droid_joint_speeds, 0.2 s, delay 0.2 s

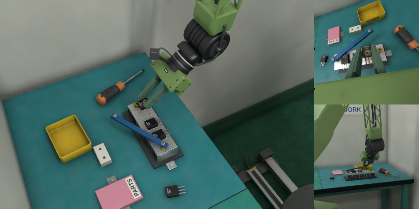R joints 14 38 133 122 45 10, 769 -30 92, 61 46 -64, 60 -80 0, 25. Torso joints 599. Base. Camera 625 533 769, 12 -64 -76, -99 -17 -1

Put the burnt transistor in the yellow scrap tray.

[-0.18, 0.05, -0.27, 0.00, -0.15, 0.25, 0.86, 0.000, 0.000, 0.000, 0.00]
